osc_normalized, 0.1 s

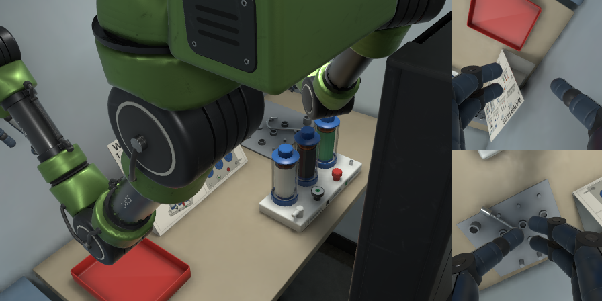R 520 -571 1054, 4 10 -99, 31 95 11, 4, tips 0 -11 144, 12 10 146, -12 10 146. L 605 237 1259, 4 -22 -97, 90 43 -6, 49, tips 0 34 146, 12 -33 146, -12 -32 147. Base. Camera -225 482 1774, 57 -56 -60, -73 -68 -6

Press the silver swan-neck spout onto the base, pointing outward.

[0.027, -0.035, -0.053, 0.023, -0.007, -0.253, 0.40, 0.000, 0.000, 0.000, 0.000, 0.000, 0.000, 0.000, 0.000, 0.000, 0.010, -0.018, -0.002, 0.006, 0.002, 0.000, 0.21, 0.000, 0.000, 0.000, 0.000, 0.000, 0.000, 0.000, 0.000, 0.000, -0.001, -0.004, -0.001]
